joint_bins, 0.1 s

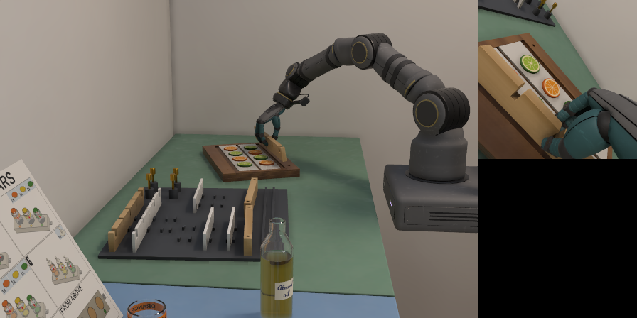R joints 48 55 -2 60 39 59 -88, 491 -354 905, -6 -2 -100, 93 35 -6, 7, tips 12 30 104, 17 49 105, 3 50 105. Torso joints 551. Base. Camera 357 1613 1370, 11 -96 -25, -99 -11 -1

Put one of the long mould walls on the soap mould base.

128 128 128 128 128 128 128 0 128 128 128 128 128 128 128 128 128 128 128 128 128
